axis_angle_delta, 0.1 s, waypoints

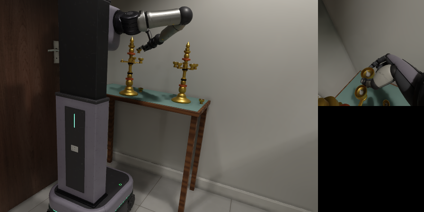R 458 -8 1081, -17 86 -49, 98 19 0, 20, tips 12 17 104, 12 61 105, 5 37 52, -8 36 47. Base. Camera -948 -752 1089, 90 35 -25, 39 -92 10

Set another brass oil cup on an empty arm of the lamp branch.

position: -5.2 -4.6 0.7; rotation: 0.01 0.00 1.00 9.3; gripper: 0.6; thumb: 0.2 1.7 -0.4; index: 0.2 -1.5 -0.4; middle: 0.0 0.0 0.0; ring: 0.0 0.0 0.0
base: 0.0 0.0 0.0
